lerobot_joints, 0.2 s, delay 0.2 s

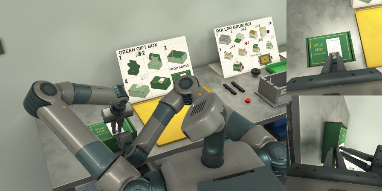R joints 103 -17 -109 112 -140 103 37, 544 210 924, 90 10 -42, 42 4 91, 12. L joints -48 145 48 121 -89 59 85, 595 209 943, 35 4 -93, 11 -99 0, 16. Torso joints 583. Base. Camera -633 371 1947, 81 -20 -56, -26 -96 -5
{"right_j1.pos": 103.1, "right_j2.pos": -17.4, "right_j3.pos": -109.1, "right_j4.pos": 111.9, "right_j5.pos": -140.5, "right_j6.pos": 102.9, "right_j7.pos": 36.9, "right_grip.pos": 10, "left_j1.pos": -47.7, "left_j2.pos": 144.6, "left_j3.pos": 48.4, "left_j4.pos": 121.0, "left_j5.pos": -89.2, "left_j6.pos": 59.1, "left_j7.pos": 85.1, "left_grip.pos": 13, "t1.pos": 583.5, "forward.pos": 0.0, "left.pos": 0.0, "turn_left.pos": 0.0}

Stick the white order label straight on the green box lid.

{"right_j1.pos": 103.0, "right_j2.pos": -17.3, "right_j3.pos": -109.2, "right_j4.pos": 111.7, "right_j5.pos": -140.5, "right_j6.pos": 102.6, "right_j7.pos": 36.7, "right_grip.pos": 9, "left_j1.pos": -47.6, "left_j2.pos": 144.5, "left_j3.pos": 48.3, "left_j4.pos": 121.7, "left_j5.pos": -88.8, "left_j6.pos": 59.2, "left_j7.pos": 85.4, "left_grip.pos": 13, "t1.pos": 583.2, "forward.pos": 0.1, "left.pos": 0.0, "turn_left.pos": 0.0}
